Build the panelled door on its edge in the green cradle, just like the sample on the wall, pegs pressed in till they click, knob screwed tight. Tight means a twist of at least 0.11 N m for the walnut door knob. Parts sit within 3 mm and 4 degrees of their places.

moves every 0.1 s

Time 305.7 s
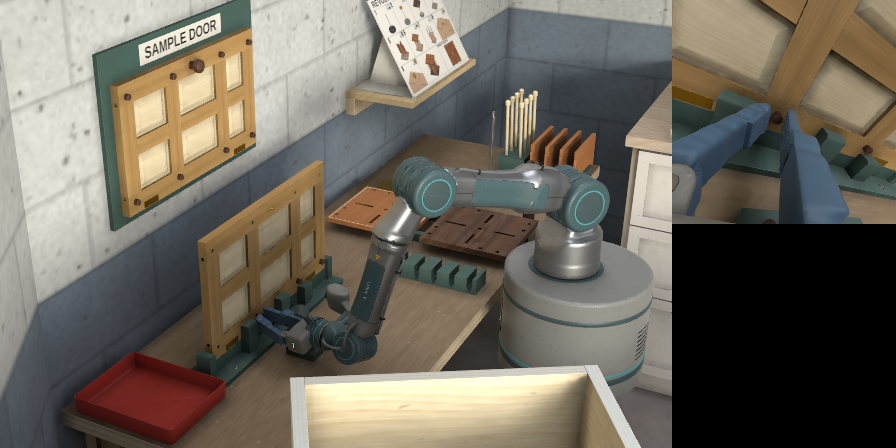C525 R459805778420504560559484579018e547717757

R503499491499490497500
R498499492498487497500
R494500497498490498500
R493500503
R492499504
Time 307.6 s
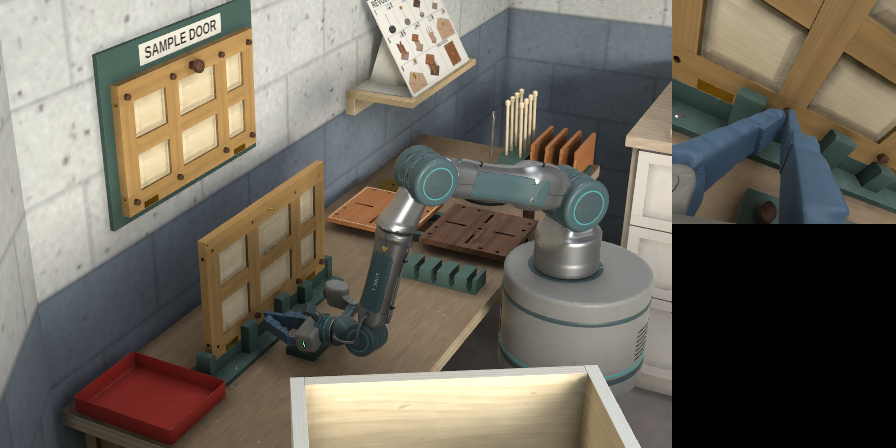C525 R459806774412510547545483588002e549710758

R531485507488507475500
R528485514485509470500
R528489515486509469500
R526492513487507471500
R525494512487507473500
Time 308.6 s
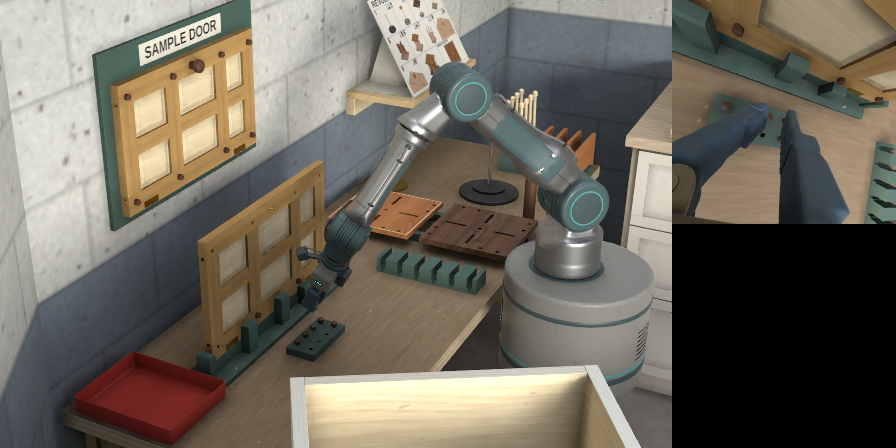C525 R488801785474588539548477585021e566673779

R526510511488507474500
R524513509488506475500
R520515506489505479500
R512514503493503488500
R506512502
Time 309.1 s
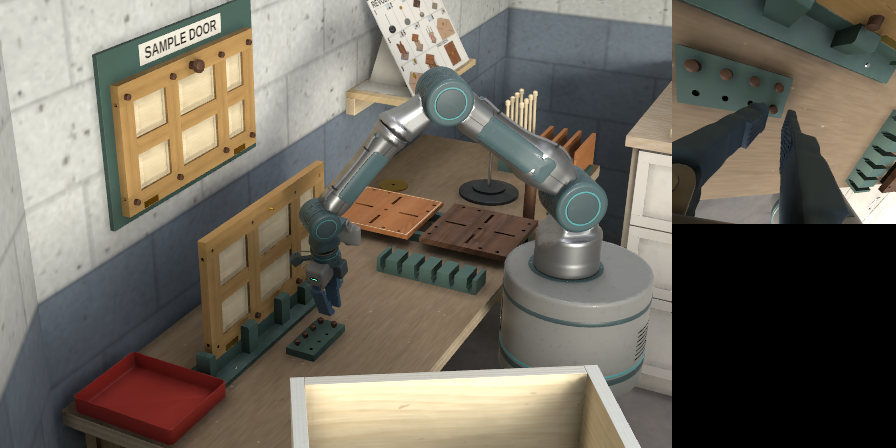C525 R498808789511597523546475585021e558679787

R503507501500500499500
hold
hold
hold
R501499500
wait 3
R501503501
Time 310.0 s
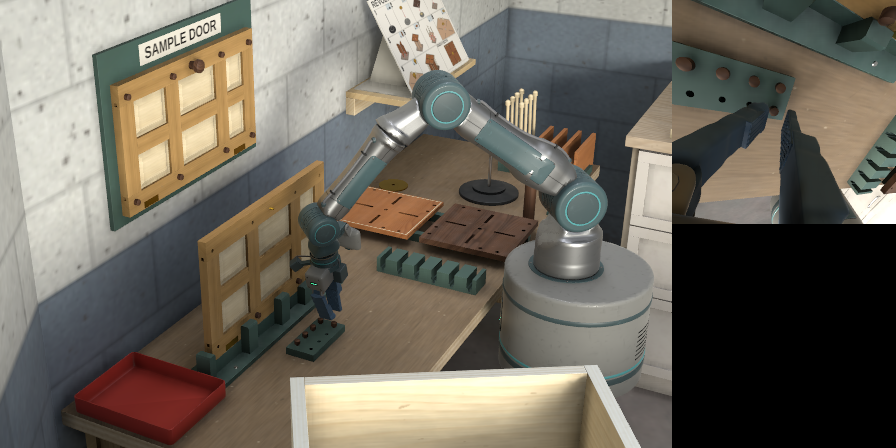C525 R499810789512597523546474585021e557680787

R501509501
R501514501
R501516501
R501514501
R501512500
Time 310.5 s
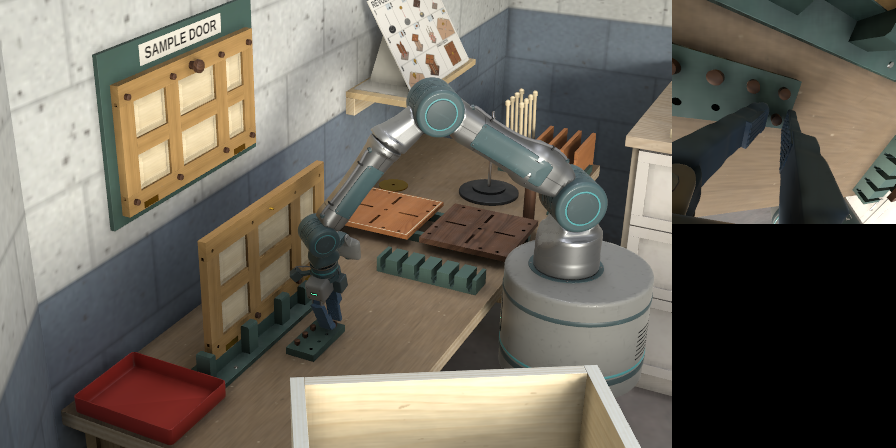C525 R499817789512597523546474585021e554685786

R500508500
R501506499
hold
R501503500
R501503500500500500489
hold
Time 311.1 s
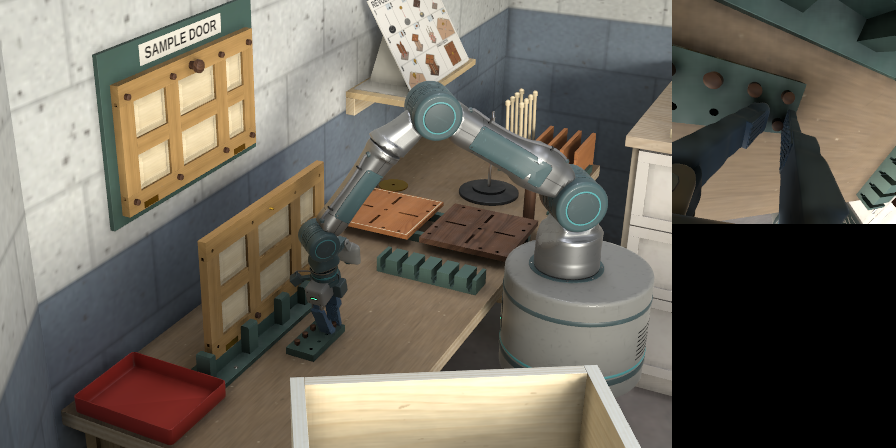C525 R498820789512597522546475585020e553686786

hold
hold
hold
hold
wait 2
R501497500
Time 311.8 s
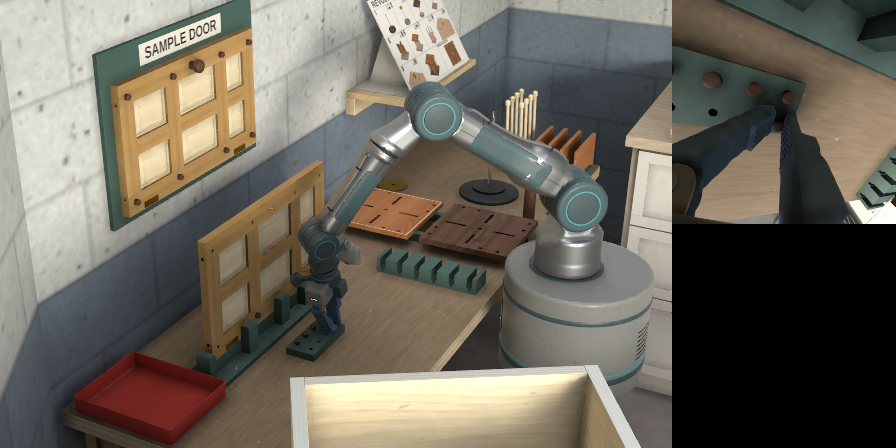C525 R498820789512597523546474585012e552686786

R500492500
R499480498500500502500
R496470495502500505500
R485464486508498514500
R473464477514496522500
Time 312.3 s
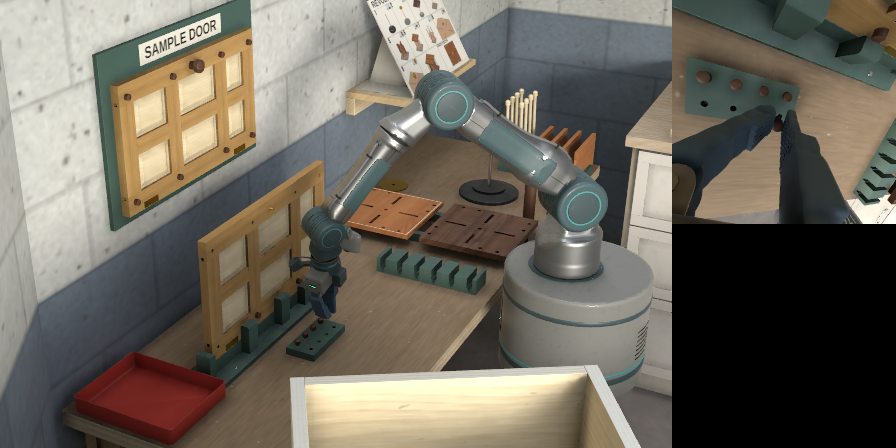C525 R493807785499595530548475584012e558679784

R466467470516495527500
R464471468516495528500
R462477466516495528500
R460482464516495529500
R457488461517494530500
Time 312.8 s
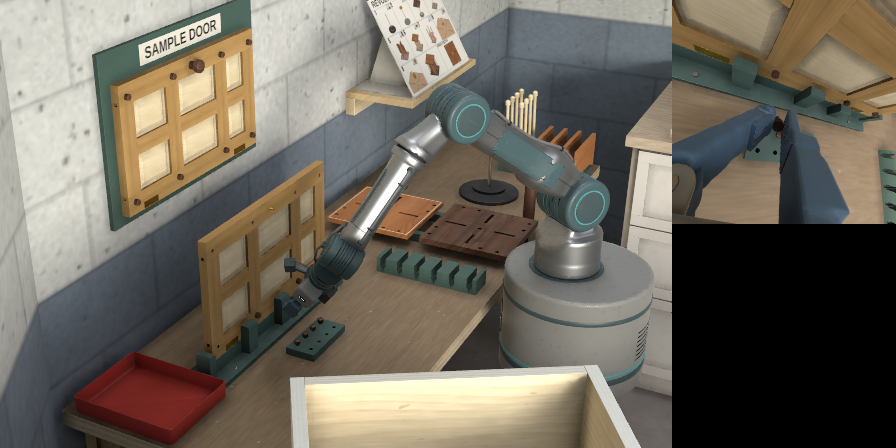C525 R473795768454571553554475580012e564681766

R456493457518494532500
R456501456518494533500
R458508457518493533500
R462515461518493532500
R467519465517494530500
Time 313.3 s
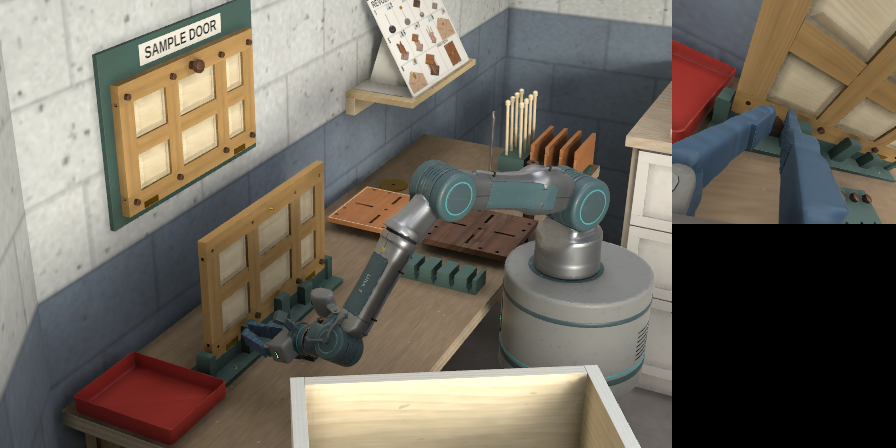C525 R451799746423517562559481578012e555714745

R473518478512495522500
R478513493507496513500
R484506503503497506500
R490503506502499502500
R495501505
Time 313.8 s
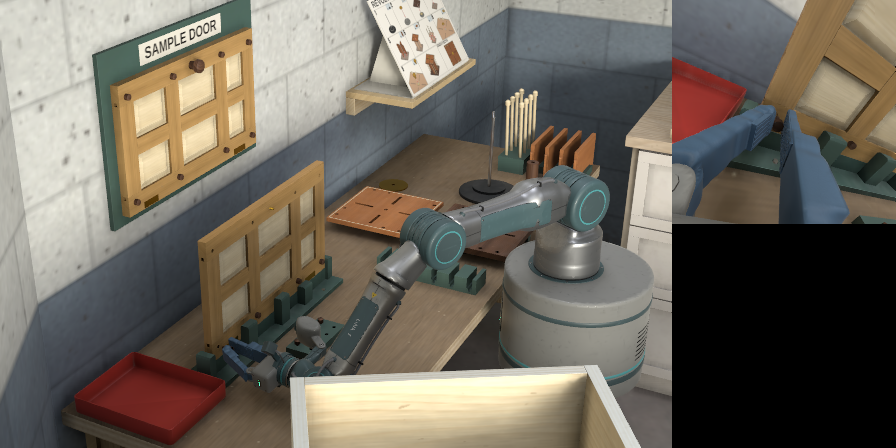C525 R441804743420498560559483579012e551740743

R499500502
hold
hold
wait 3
R498497502500497501500
R495497503501495502500
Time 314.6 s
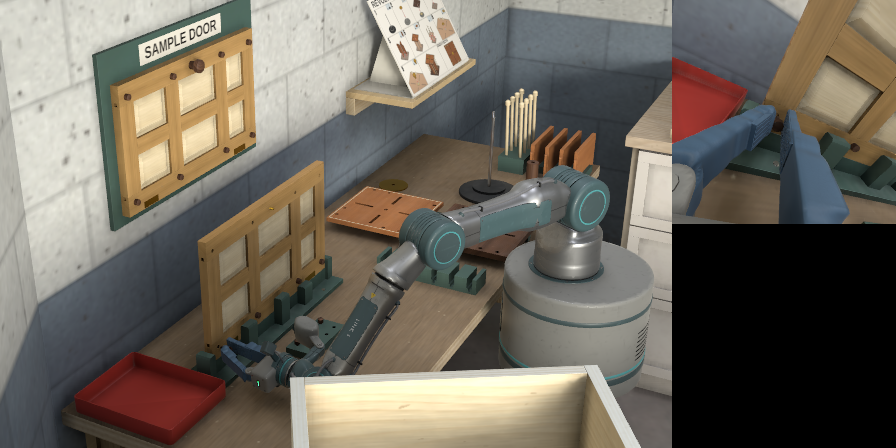C525 R440804744418497558557483580012e551741744

R494498504
R494499504
R494498504
R495498504
R497498503
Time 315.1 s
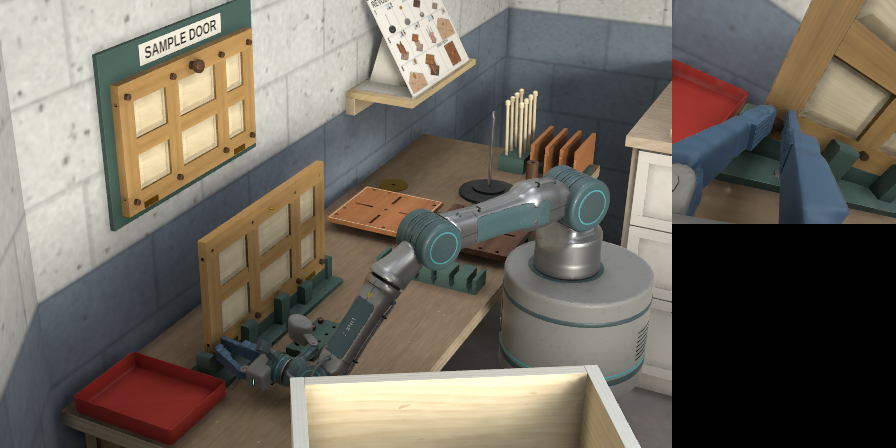C525 R437804745417496556556483581012e549742746

R499498502
hold
hold
R502498500500500500510
R504498500500500500506
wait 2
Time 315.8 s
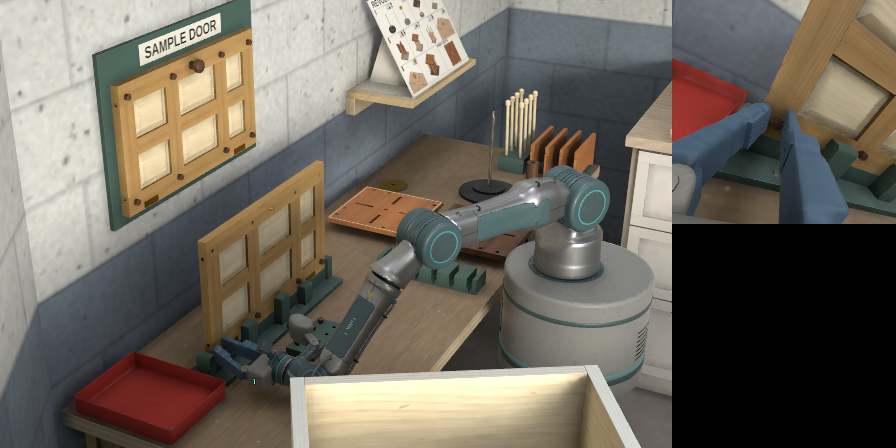C525 R437804745417496556556483581018e549741746

R501498500
hold
hold
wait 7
R505497499
R509497497500499500488
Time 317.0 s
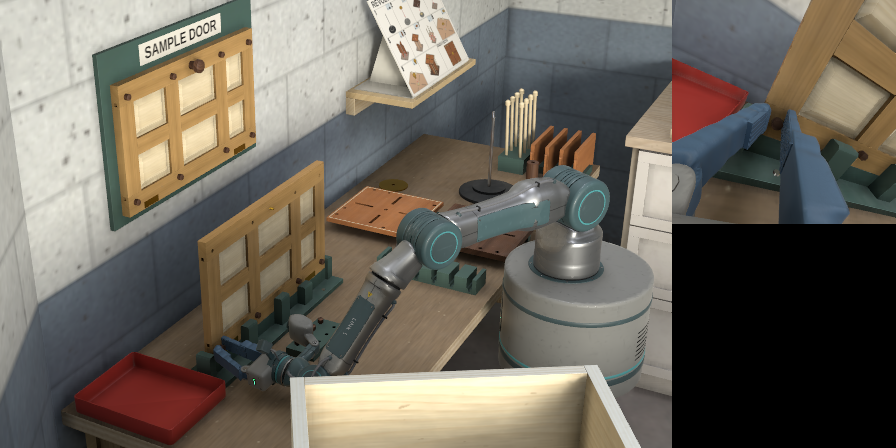C525 R438804745417496556556483581018e550741746

R511497494499498500500
R510499493499497499500
R504501492499495498500
R498500493499493498500
R494499497499495498500
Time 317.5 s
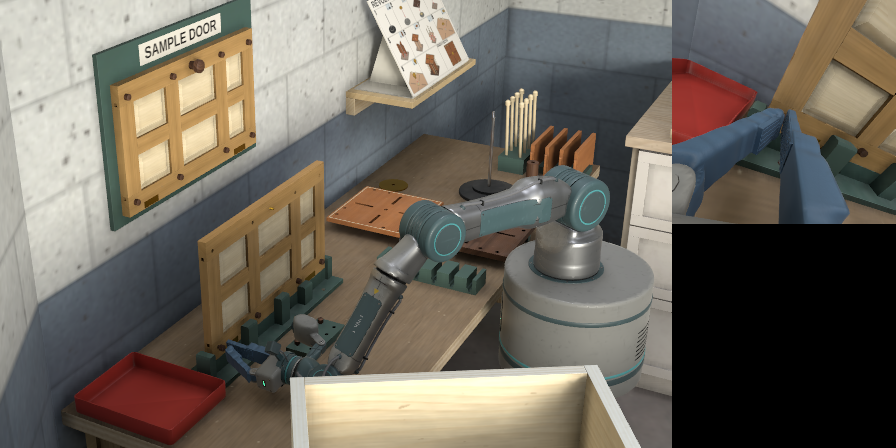C525 R440805741413499549549483586003e551736745

R493499503499498499500
R492498505
R493499506
R492499506
R492499506
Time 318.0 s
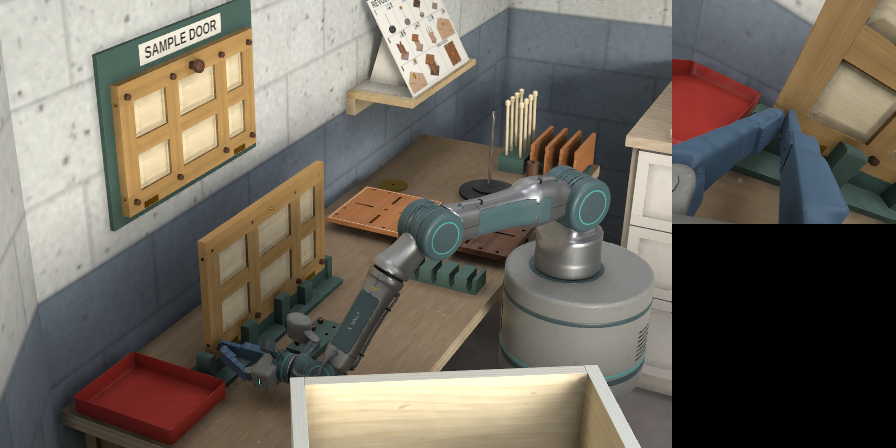C525 R437805742412500548547483587003e550736746

R493498505
hold
hold
hold
hold
hold
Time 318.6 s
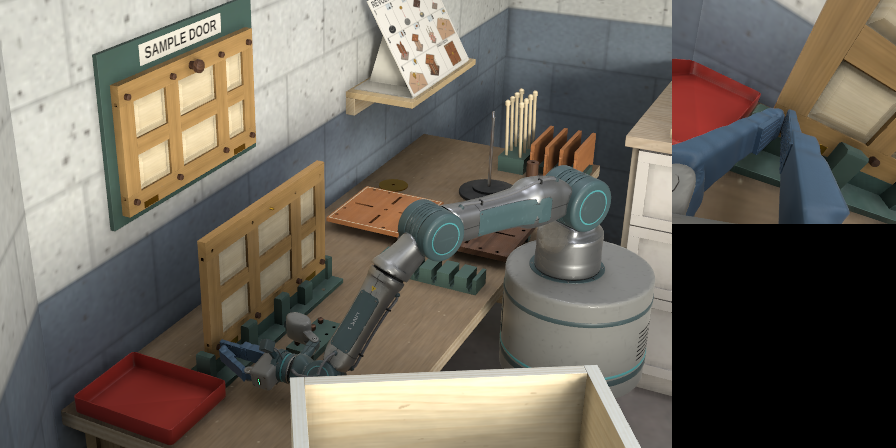C525 R437805742412500548547483587003e550737746

hold
R498499504
R503499501
R516499495
R528498492498501497518
R533497501494504485500
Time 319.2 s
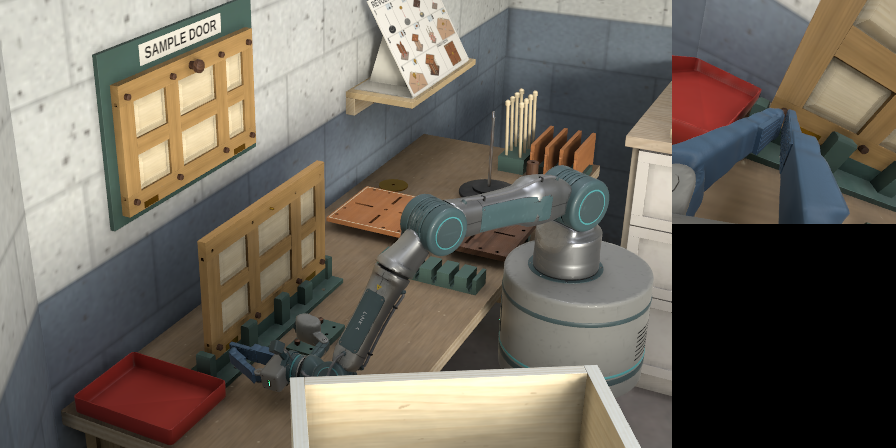C525 R444805740413505548547483587003e552733744

R531498518489508474500
R530499528486510467500
R530501530485510465500
R529500528484510465500
R528500527485510466500
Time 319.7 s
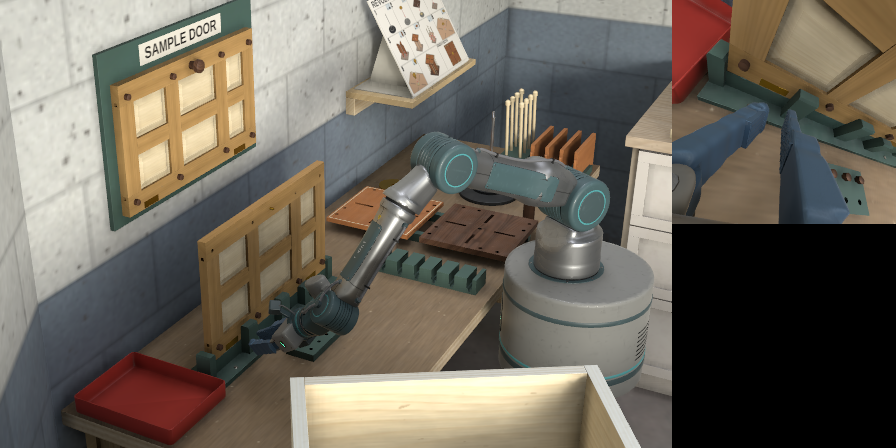C525 R459806753441561552549476584021e556702753

R528499526485510467500
R528498525485510467500
R529497525485510466500
R530497525484509466500
R528499522485509468500
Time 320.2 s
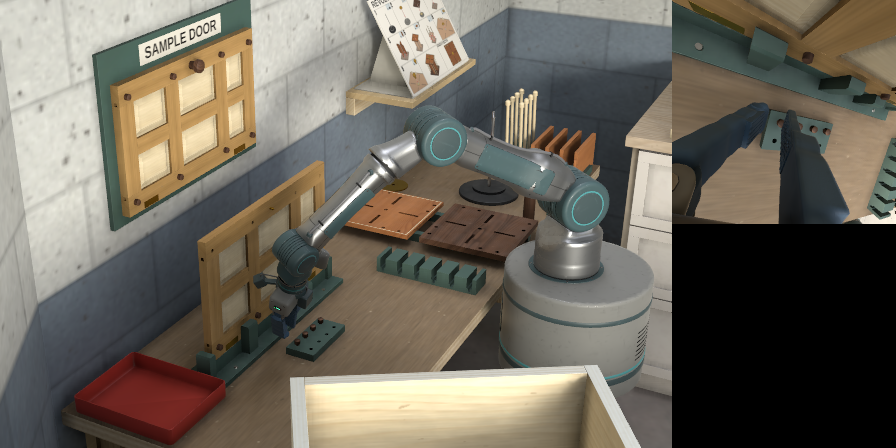C525 R474806767495593537547470583021e553694769

R524502518488507473500
R515507510492504484500
R507509504
R503506501
hold
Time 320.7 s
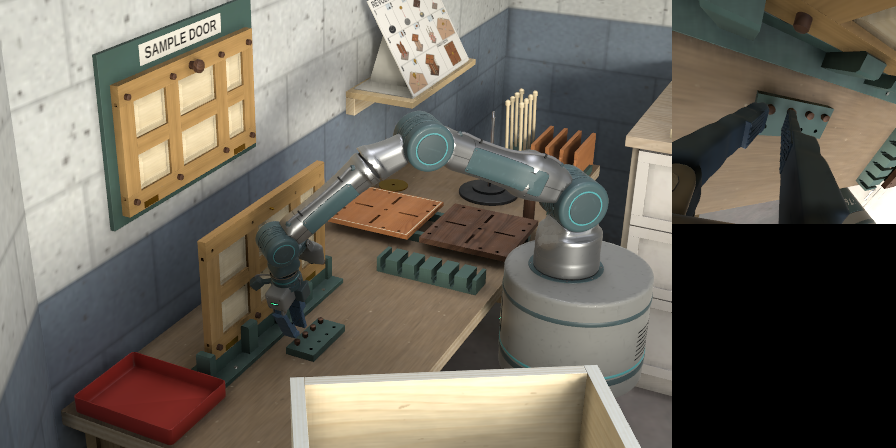C525 R479810770514595528545469584021e548699775

hold
R501498500
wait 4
R502504501
R502509501500501499500
R502514501
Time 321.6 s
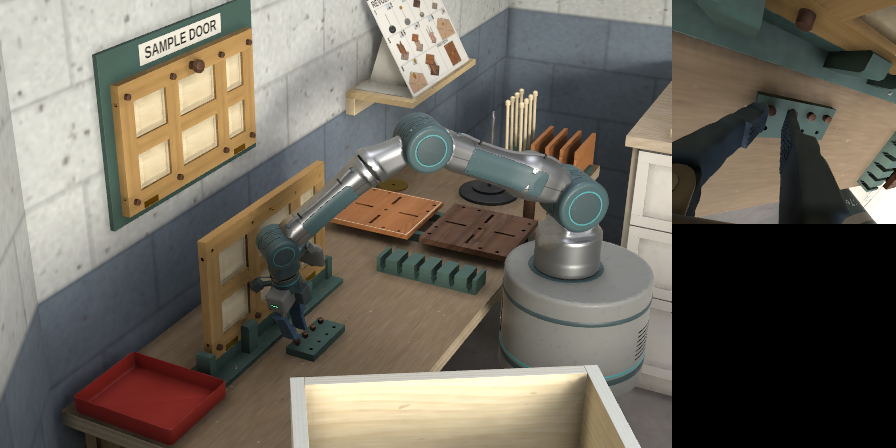C525 R479812770515595528545468583021e547701775

R501516501501500500500
R501515500
R502512500500500500500
R501508500
R501506500
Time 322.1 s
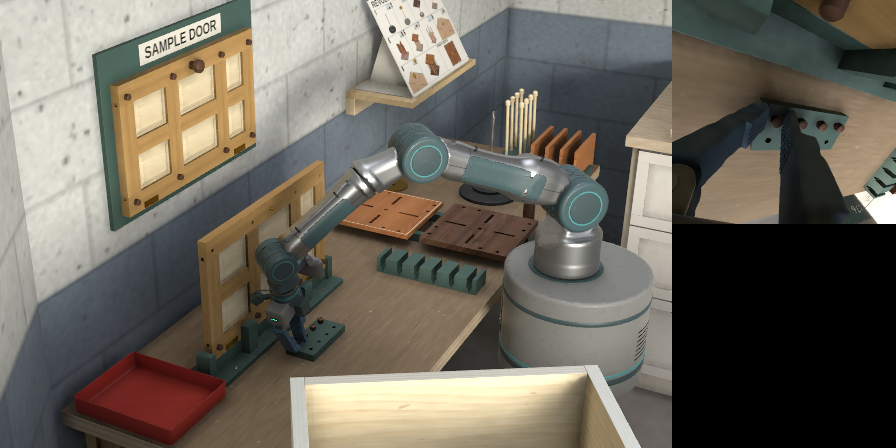C525 R479819770516595528545467583020e545705774

R501504500
R501504500500500500490
hold
hold
hold
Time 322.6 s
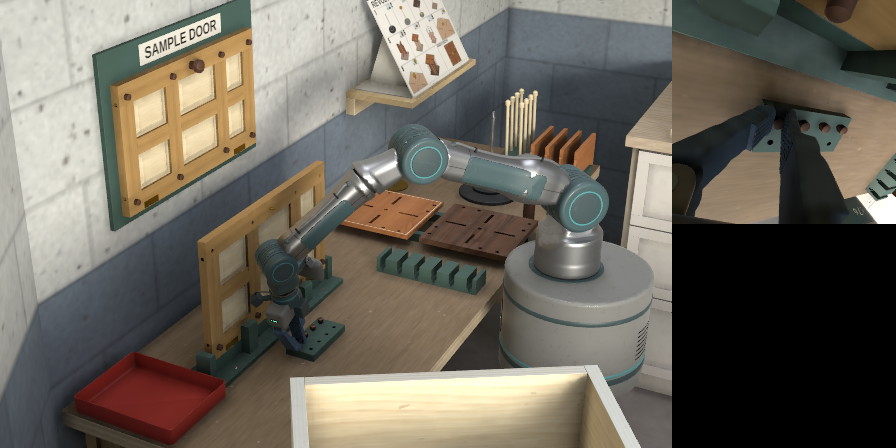C525 R478820770515595528545468583012e544706774

hold
hold
R502497501
R502491501
R500477499502500503500
R495464496505499507500
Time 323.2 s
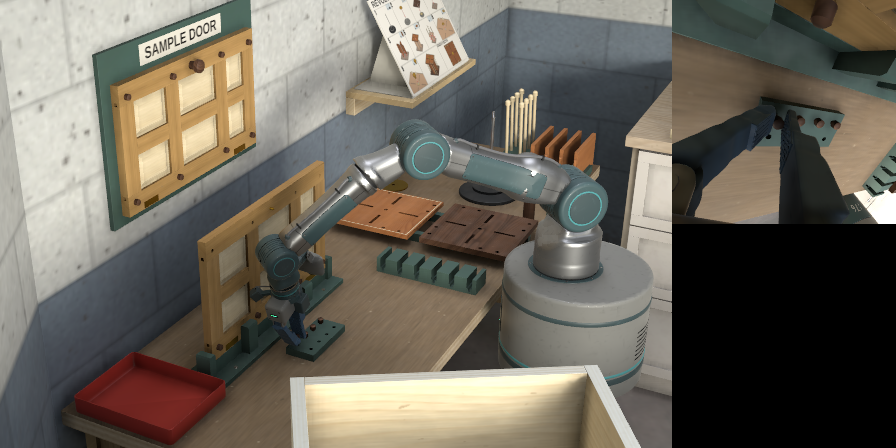C525 R478814769513595530546468583012e546703774

R485453488511497518500
R477447482517496527500
R472442476520495533500
R471442475521495534500
R471441476521495534500
